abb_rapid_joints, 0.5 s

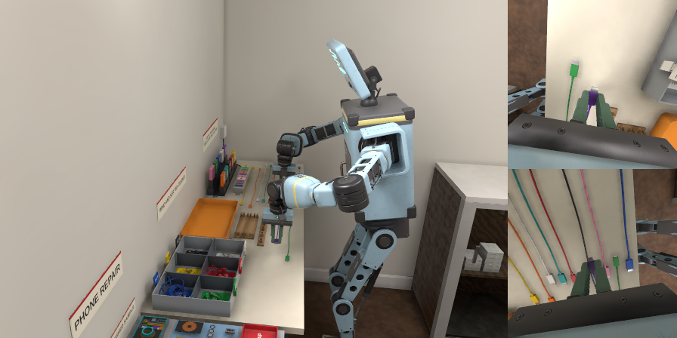R joints 65 37 -72 117 -117 98 -15, 364 -142 65, 0 0 -100, -100 2 0, 11. L joints 85 71 -95 116 -104 75 -44, 370 363 65, 1 1 -100, 100 -2 1, 15. Torso joints 507. Base. Camera 336 1747 872, 9 -93 -35, -99 -10 3
T_ROB_R: MoveAbsJ [65.4,36.8,-72.4,116.7,-116.7,97.9,-15.2], vmax, fine, tool0;
T_ROB_R: g_MoveTo 11.1;
T_ROB_L: MoveAbsJ [84.7,70.9,-94.9,115.7,-103.9,74.9,-44.2], vmax, fine, tool0;
T_ROB_L: g_MoveTo 14.7;
Set_torso [506.8];
Set_base [0.0,0.0,0.0];

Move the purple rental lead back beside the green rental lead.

T_ROB_R: MoveAbsJ [66.3,18.6,-76.7,107.2,-120.5,100.0,-6.9], vmax, fine, tool0;
T_ROB_R: g_MoveTo 0.1;
T_ROB_L: MoveAbsJ [81.6,81.6,-93.6,106.8,-100.0,69.8,-63.5], vmax, fine, tool0;
T_ROB_L: g_MoveTo 0.0;
